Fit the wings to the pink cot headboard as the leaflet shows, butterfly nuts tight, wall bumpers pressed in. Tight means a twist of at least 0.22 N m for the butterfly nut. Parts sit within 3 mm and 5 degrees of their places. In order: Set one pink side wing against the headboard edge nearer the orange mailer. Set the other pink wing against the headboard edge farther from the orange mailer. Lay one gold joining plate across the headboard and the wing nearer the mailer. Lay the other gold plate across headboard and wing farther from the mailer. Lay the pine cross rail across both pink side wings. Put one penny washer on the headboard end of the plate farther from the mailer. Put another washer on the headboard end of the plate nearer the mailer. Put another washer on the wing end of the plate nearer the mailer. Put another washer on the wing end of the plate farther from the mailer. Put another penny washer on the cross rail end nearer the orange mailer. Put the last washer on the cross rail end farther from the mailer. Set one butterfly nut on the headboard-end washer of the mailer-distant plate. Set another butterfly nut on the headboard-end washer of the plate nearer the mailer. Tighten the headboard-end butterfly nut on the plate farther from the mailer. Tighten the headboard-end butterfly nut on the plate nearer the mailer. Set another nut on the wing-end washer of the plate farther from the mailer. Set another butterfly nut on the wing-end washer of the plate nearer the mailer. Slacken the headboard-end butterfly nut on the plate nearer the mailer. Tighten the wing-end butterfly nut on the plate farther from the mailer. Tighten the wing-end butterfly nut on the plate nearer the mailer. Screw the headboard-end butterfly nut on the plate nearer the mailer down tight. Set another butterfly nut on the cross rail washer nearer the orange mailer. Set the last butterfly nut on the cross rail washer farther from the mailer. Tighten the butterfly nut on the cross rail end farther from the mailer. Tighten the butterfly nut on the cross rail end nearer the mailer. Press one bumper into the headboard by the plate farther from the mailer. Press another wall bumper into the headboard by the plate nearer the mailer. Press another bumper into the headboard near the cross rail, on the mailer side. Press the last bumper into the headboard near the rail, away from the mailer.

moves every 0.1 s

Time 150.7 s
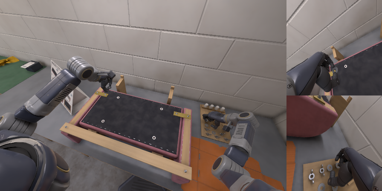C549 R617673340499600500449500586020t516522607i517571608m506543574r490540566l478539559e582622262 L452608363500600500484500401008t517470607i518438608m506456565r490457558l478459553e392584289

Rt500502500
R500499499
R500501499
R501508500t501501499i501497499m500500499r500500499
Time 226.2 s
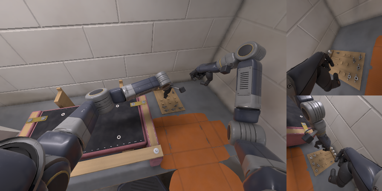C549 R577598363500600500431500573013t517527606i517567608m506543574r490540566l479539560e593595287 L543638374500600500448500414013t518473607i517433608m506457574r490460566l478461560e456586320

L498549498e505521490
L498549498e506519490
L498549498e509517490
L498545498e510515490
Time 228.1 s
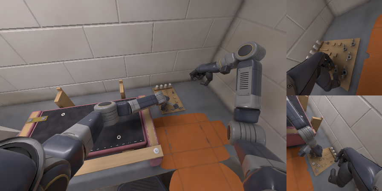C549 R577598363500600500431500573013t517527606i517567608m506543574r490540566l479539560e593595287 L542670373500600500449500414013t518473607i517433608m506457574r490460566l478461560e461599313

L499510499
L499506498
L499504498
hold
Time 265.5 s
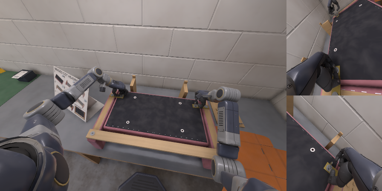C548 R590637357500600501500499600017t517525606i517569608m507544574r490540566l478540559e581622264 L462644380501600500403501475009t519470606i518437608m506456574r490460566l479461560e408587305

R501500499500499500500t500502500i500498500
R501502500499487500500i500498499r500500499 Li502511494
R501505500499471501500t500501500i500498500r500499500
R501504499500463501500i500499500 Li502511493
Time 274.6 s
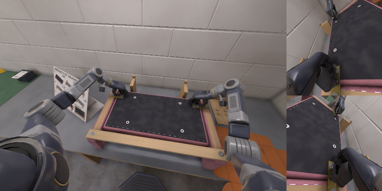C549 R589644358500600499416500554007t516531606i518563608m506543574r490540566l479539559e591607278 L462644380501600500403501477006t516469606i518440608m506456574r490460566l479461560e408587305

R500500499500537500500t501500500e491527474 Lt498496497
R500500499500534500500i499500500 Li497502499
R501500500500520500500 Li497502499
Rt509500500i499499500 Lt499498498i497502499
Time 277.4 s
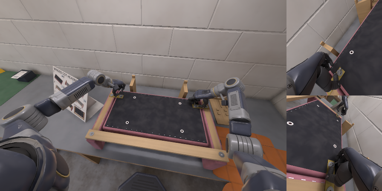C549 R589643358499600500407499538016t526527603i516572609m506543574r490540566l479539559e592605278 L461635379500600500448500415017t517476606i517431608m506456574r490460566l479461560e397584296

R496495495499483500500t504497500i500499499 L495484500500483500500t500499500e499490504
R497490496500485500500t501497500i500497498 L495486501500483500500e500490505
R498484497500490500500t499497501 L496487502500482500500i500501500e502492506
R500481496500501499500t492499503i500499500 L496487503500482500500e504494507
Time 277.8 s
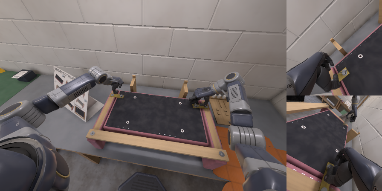C549 R589638358499600500402500521018t528523604i517570608m506543574r490540566l479539559e594598285 L459629381500600500473500404016t517475606i517431608m506456574r490460566l479461560e397580298

R500481494500511499500t490500503 L497487503500483500500e504494507
R501483491500516500500t491501502 L497487502500482500500e505494508
R501485491500518501500 L497487501500482500500i500501500e506494509
R500487491500519501500 L496487501500482500500e507493510
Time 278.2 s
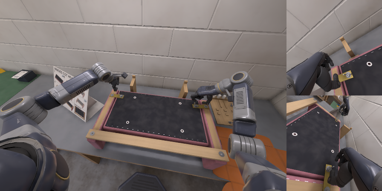C549 R589631354499600500410499544017t518524606i517570608m506543574r490540566l479539559e594604278 L457624382500600500500500400016t517475606i517432608m506456574r490460566l479461560e399578301

R500488492500519500500 L496487502500482500500
R500488493500518500500 L496487502500483500500t500499500
R500488492499518500500 L496487502500483500500
R500487492499518500500 L496486502500482500500
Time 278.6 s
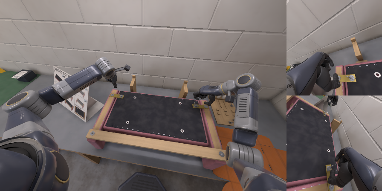C549 R589627352500600500424500565017t517524606i517570608m506543574r490540566l479539559e593611272 L456619383501600500524500403015t517474606i517432608m506456574r490460566l479461560e402575305

R500487492500518500500e499508490 L496487501500482501500i500501500
R500488491500519500500 L496487501500483501500
R500488491500519500500 L497486502500483500500e513489513
R500488492500518500500 L496487502499482500500e514488513
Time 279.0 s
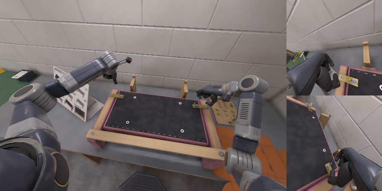C549 R589620348500600500449500586017t517524606i517570608m506543574r490540566l479539559e591614268 L454612385500600500552500415014t517473606i517433608m506456574r490460566l479461560e407571310

R500487492500518500500 L496487502499482500500
R500487492500518500500 L496487502500483500500
R500488492499518500500 L496488502500485500500
R499488492499518500500 L498493500500491501500
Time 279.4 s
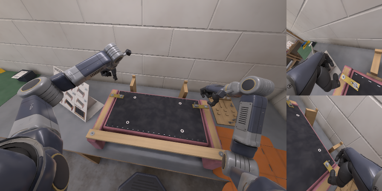C549 R589615345499600500475500597017t517524606i517570608m506543574r490540566l479539559e589617266 L452607386501600499571499430014t517473606i517433608m506456574r490460566l479461560e412568315

R500487492500519500500
R500487492500519500500
R499487492500518500500
R499488492500518499500
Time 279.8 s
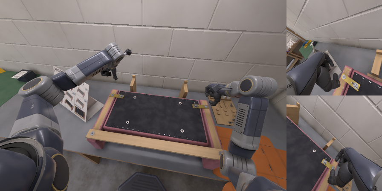C549 R589610342499600500504500600017t517524606i517570608m506543574r490540566l479539559e588617267 L452607386500600500572500431014t517473606i517433608m506456574r490460566l479461560e413567315

R500489493500516499500
R500493495499509500500
hold
hold
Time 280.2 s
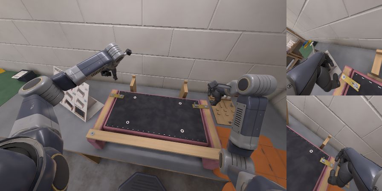C549 R589607340500600499516501599017t517524606i517570608m506543574r490540566l479539559e587617268 L452607386500600500572500430014t517473606i517433608m506456574r490460566l479461560e413567315

R500500499500500500500
hold
R500499499
R500499499 B502499495
B504496486
B507493476
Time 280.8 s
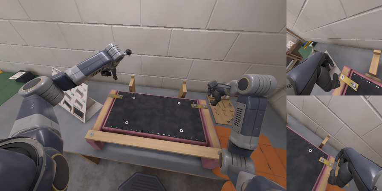C548 R590607341500600499516501599017t517524606i517570608m506543574r490540566l479539559e588617269 L452607386500600500572500430014t517473606i517433608m506456574r490460566l479461560e414567315

B509491468
L504499499500500500500 B511489459
L502499499 B513487451
B516484444
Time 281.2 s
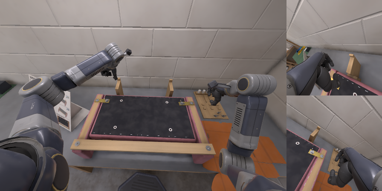C549 R589607341500600499516501599017t517524606i517570608m506543574r490540566l479539559e588617268 L452608386500600500572499430014t517473606i517433608m506456574r490460566l479461560e414568315

B517482439
B518481433
B519480428
B521479425
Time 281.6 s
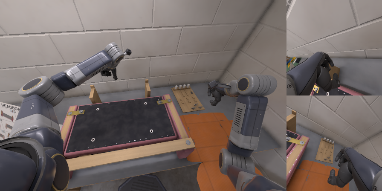C549 R589607340500600499516501599017t517524606i517570608m506543574r490540566l479539559e588617268 L452608386500600499572499430014t517473606i517433608m506456574r490460566l479461560e414568315

B521478423
B521477421
B521477421
B521478422
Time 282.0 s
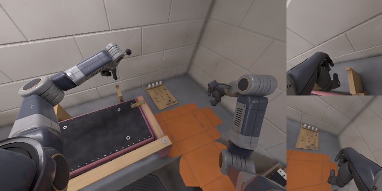C549 R589607340500600499516501599017t517524606i517570608m506543574r490540566l479539559e588617268 L452608386500600499572499430014t517473606i517433608m506456574r490460566l479461560e413567315

B521479424
B520479427
B518480432
B517482437
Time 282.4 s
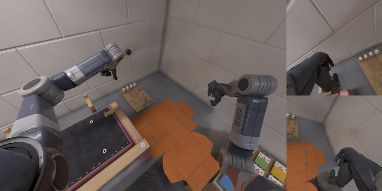C549 R589607340500600499516501599017t517524606i517570608m506543574r490540566l479539559e587617267 L452608386500600499572499430014t517473606i517433608m506456574r490460566l479461560e413567314

B516484442
B514486449
B512488457
B510491465
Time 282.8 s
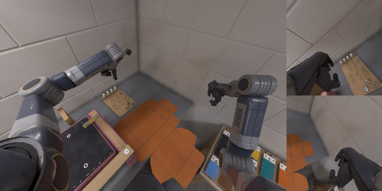C549 R589607340499600499516501599017t517524606i517570608m506543574r490540566l479539559e587617268 L452607386500600499572500430014t517473606i517433608m506456574r490460566l479461560e413567315

B507493474
B505495483
B503498492
hold
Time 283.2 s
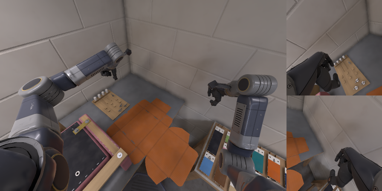C549 R589607340499600499516501599017t517524606i517570608m506543574r490540566l479539559e587617268 L452607386500600500572500431014t517473606i517433608m506456574r490460566l479461560e412567315

hold
hold
hold
hold
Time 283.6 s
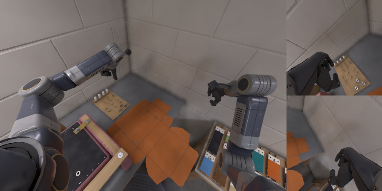C549 R589607341500600499516501599017t517524606i517570608m506543574r490540566l479539559e588617268 L452607386500600500572499430014t517473606i517433608m506456574r490460566l479461560e414568315

L502521498
L502543497
L502550496e502524496
L501549497e503521496
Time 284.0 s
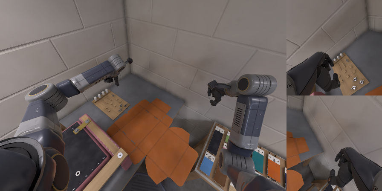C549 R589607341500600499516501599017t517524606i517570608m506543574r490540566l479539559e587617268 L453620386500600499572499430014t517473606i517433608m506456574r490460566l479461560e413575314

L502549497e505523495
L503549496e506523495
L503549496500501500500e508523496
L502548497e510522496
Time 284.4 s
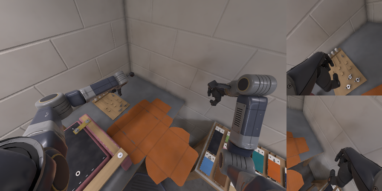C549 R589607341500600499516501599017t517524606i517570608m506543574r490540566l479539559e587617268 L454645384500600499571499430014t517473606i517433608m506456574r490460566l479461560e416585311

L502548497e511520496
L502549496e513520496
L503549496e515520496
L503545497e516518497
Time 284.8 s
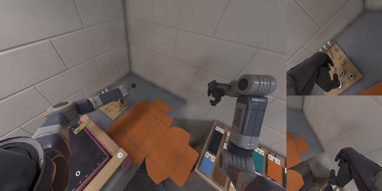C549 R589607341500600499516501599017t517524606i517570608m506543574r490540566l479539559e587617268 L455667383500600499571499430014t517473606i517433608m506456574r490460566l479461560e421595309

L501527497e510511498
hold
hold
hold
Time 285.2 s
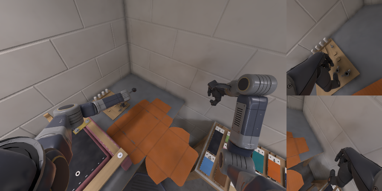C549 R589607341500600499516501599017t517524606i517570608m506543574r490540566l479539559e587617268 L456674383500600499571499430014t517473606i517433608m506456574r490460566l479461560e424597309

hold
hold
L500499500
hold
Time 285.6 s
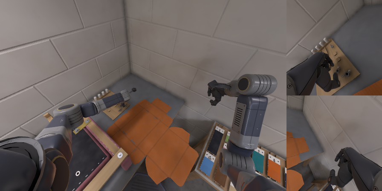C549 R589607341500600499516501599017t517524606i517570608m506543574r490540566l479539559e587617268 L455674383500600499571499430014t517473606i517433608m506456574r490460566l479461560e424597309

L500499500
hold
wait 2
L499508499500501500500
L498516499
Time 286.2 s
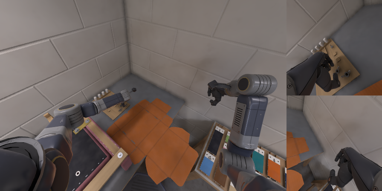C549 R589607341500600499516501599017t517524606i517570608m506543574r490540566l479539559e587617268 L455676383500600499571499429014t517473606i517433608m506456574r490460566l479461560e424598309

L499515498501501500500
L500510498
L499507499
L500505499
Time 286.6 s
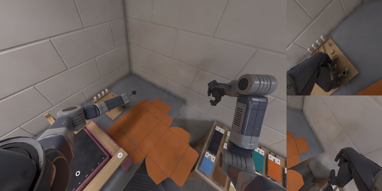C549 R589607341500600499516501599017t517524606i517570608m506543574r490540566l479539559e587617268 L455681383500600500570500429014t517473606i517433608m506456574r490460566l479461560e426600308

hold
hold
Lt500496500i500504500
Lt500495500i500505500
